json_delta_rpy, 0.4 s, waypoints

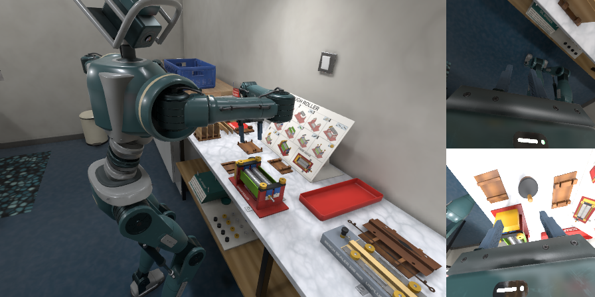R 458 -141 146, -9 -27 -96, 96 -27 -1, 76. L 272 351 175, 1 0 -100, 13 -99 0, 34. Base. Camera -243 -773 597, 57 67 -48, 77 -63 4

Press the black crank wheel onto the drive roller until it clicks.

{"right": {"position": {"x": 33.9, "y": 22.0, "z": -15.7}, "rotation": {"roll": -7.0, "pitch": 1.3, "yaw": 0.3}}, "left": {"position": {"x": -0.3, "y": -0.6, "z": 0.4}, "rotation": {"roll": 0.0, "pitch": 0.2, "yaw": 0.2}}, "base": {"forward": -0.1, "left": 0.0, "turn_left": 0.0}}
